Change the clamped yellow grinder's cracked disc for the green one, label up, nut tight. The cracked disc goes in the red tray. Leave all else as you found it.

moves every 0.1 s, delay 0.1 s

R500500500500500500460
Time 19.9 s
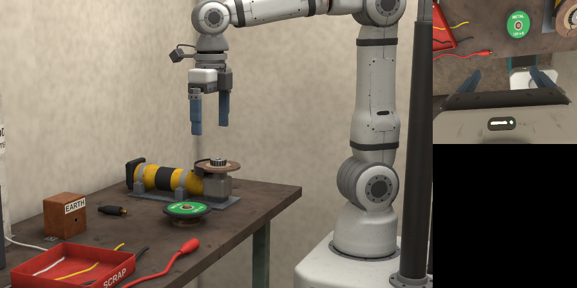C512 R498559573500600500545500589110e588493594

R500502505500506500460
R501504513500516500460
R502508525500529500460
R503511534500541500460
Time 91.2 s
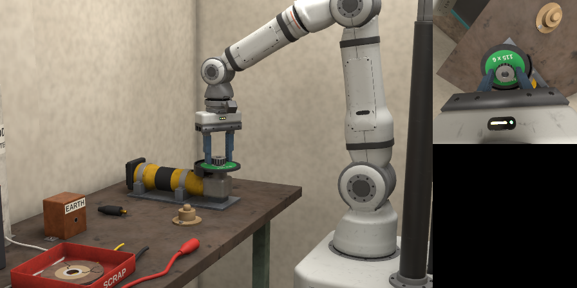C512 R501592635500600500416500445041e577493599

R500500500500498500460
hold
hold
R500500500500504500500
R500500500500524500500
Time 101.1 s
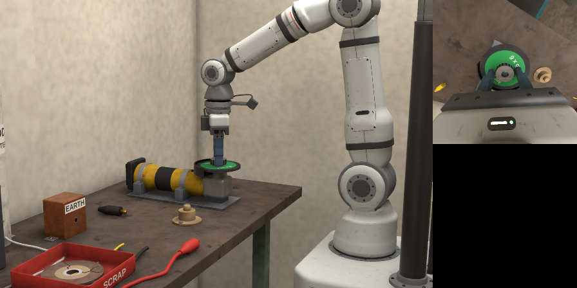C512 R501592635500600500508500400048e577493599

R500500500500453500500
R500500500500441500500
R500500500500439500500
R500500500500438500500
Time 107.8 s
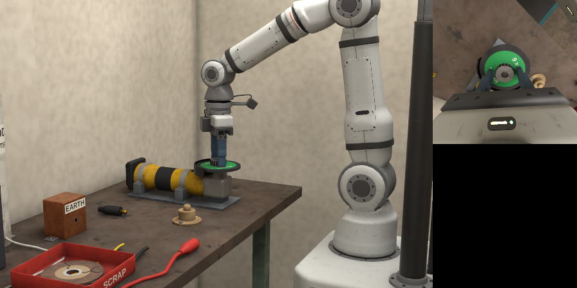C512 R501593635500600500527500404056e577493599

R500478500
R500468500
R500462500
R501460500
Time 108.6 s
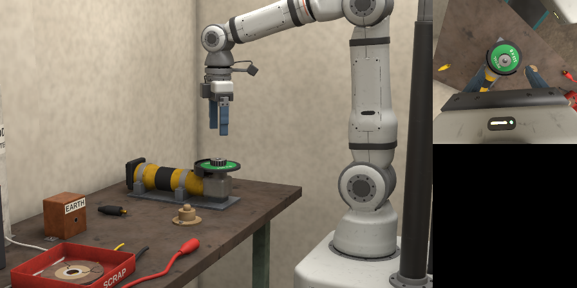C512 R501570635500600500527500404090e584493596

hold
hold
hold
hold
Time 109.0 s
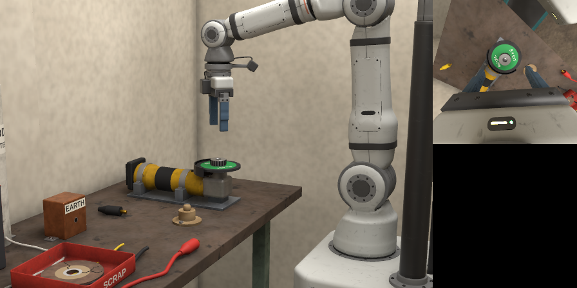C512 R501569635500600500527500404090e584493596

hold
hold
hold
hold
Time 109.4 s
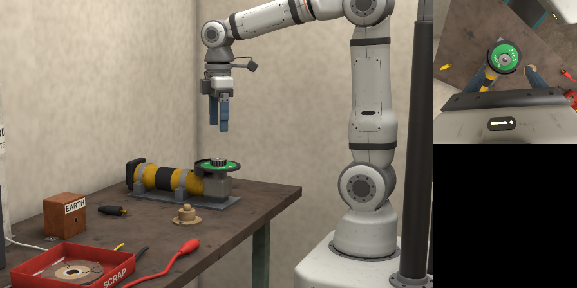C512 R501569635500600500527500404090e584493596

hold
hold
hold
hold
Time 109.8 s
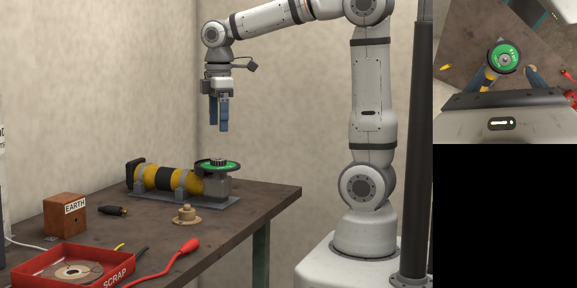C512 R501569635500600500527500404090e584493596

done
